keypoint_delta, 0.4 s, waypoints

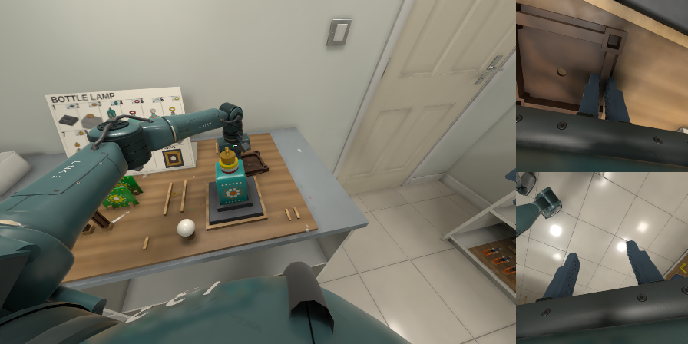R 425 204 184, -1 100 0, 64 0 77, 63. L -86 445 522, 0 100 0, -94 0 -34, 9. Base. Head 12 43. Camera 476, 0 68 73, 100 0 0

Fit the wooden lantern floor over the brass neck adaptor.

L499479500509500503491500497 B500500500
